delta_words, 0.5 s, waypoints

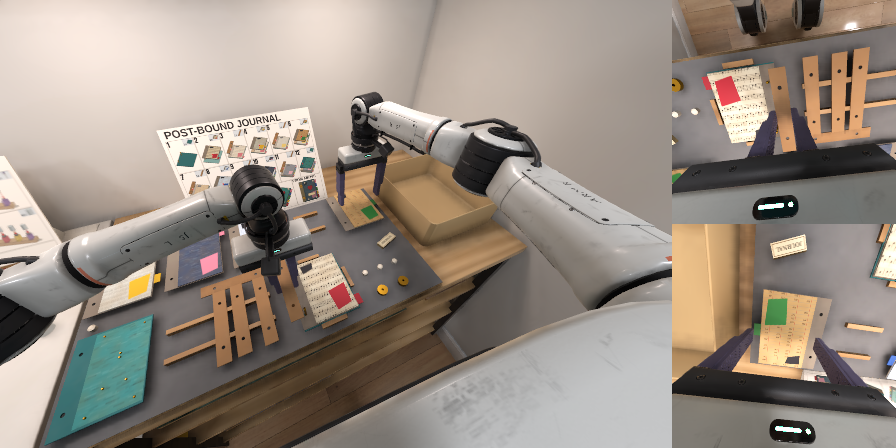R 73 453 550, 0 100 0, -92 0 -40, 113. L -111 457 247, 0 100 0, -91 0 -40, 27. Base. Camera 527, 0 73 69, 100 0 0

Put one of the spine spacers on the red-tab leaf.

R right 0 L right 23 down 5 near 1 tipaway 0 close 10 B500500500
